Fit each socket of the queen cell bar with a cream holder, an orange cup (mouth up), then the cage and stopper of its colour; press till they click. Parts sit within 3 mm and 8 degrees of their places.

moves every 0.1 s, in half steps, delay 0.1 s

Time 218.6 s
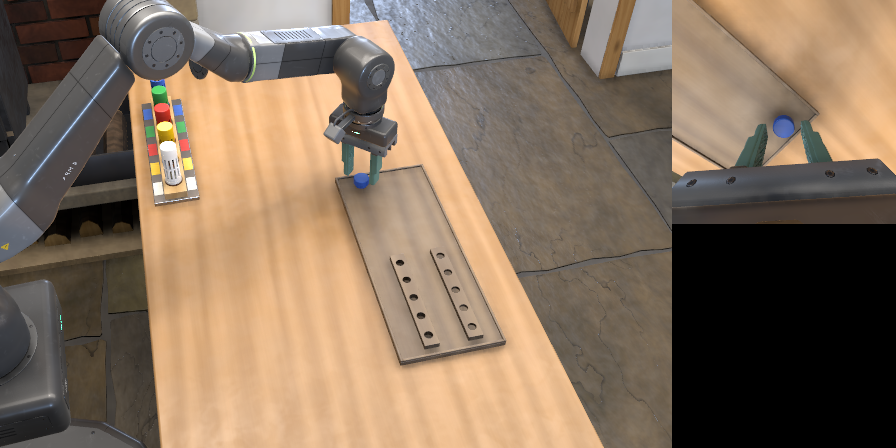C545 R511750534500600499413500549041e435652497

R499506497
hold
hold
R499498497502500501460
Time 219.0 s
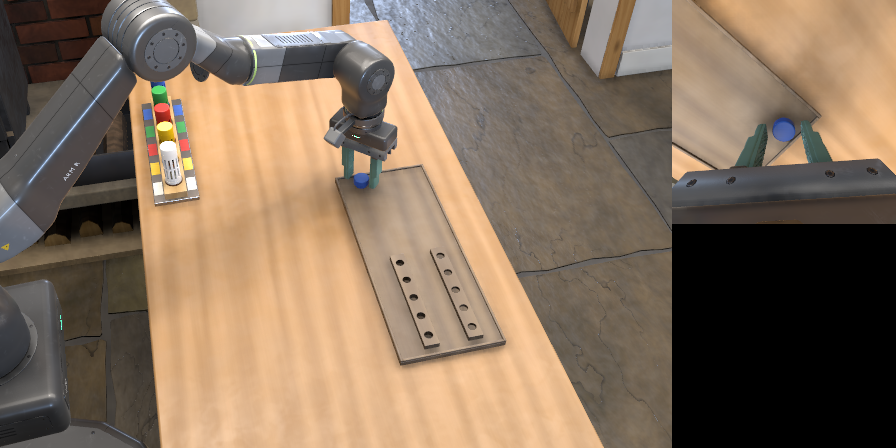C545 R511751534500600499413500549041e436653497

hold
hold
hold
hold
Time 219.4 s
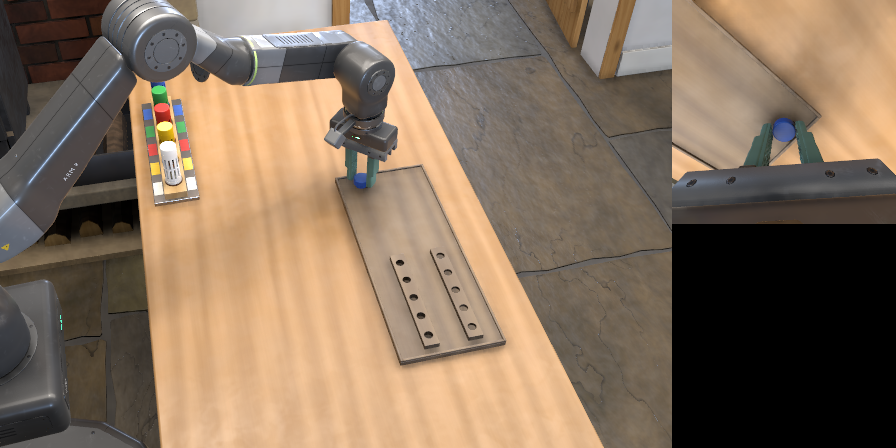C545 R511751533499600500413499549026e436653497

hold
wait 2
R494480500
R484462505
R459456519
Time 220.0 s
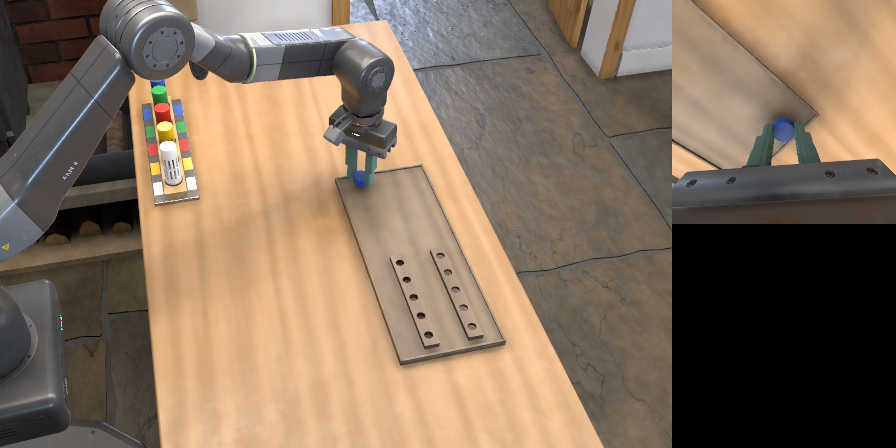C545 R511749534499600500413499549024e435652497

R434460532
R414464542
R406468546
R404472548500500500500
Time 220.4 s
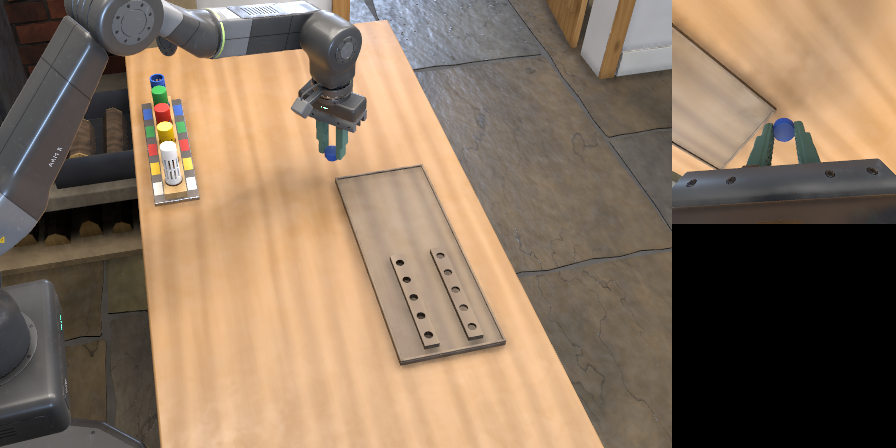C545 R495741542500600500413500549024e426643498

R402476547
R402478547
R402478547
R402478547
